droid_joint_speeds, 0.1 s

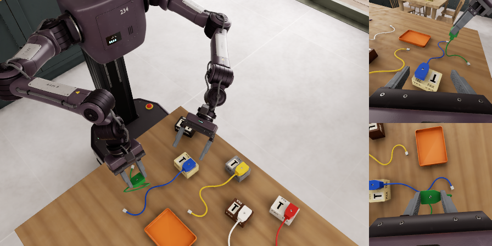R joints 110 49 -108 86 -70 0 126, 632 -291 915, 39 1 -92, 1 -100 0, 44. L joints 71 24 -75 72 -38 12 -116, 646 -86 885, 27 -83 -49, -94 -34 5, 93. Torso joints 614. Camera 1100 -455 1816, -47 37 -80, 64 77 -2

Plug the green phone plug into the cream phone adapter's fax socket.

[0.00, 0.00, 0.00, 0.01, 0.00, 0.00, 0.00, 0.69, 0.35, -0.45, -0.44, -1.15, -0.23, 1.41, -0.85, 0.15, 0.000]
